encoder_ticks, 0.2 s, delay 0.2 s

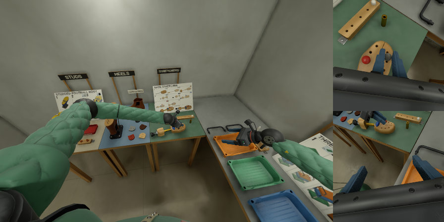R joints 2 68 -19 126 -101 42 -23, 618 -315 240, 44 63 -64, 82 -57 0, 104. L joints 71 32 -105 95 -141 26 41, 813 -30 87, 45 -55 -70, -78 -63 0, 17. Torso joints 819. Base. Camera 146 8 825, 74 11 -66, 14 -99 0
2074,2819,1829,3480,900,2528,1792,104,2858,2415,850,3131,447,2345,2514,17,819,0,0,2048

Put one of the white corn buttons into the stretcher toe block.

2074,2819,1829,3480,900,2529,1792,104,2858,2410,849,3125,450,2344,2513,0,819,0,0,2048
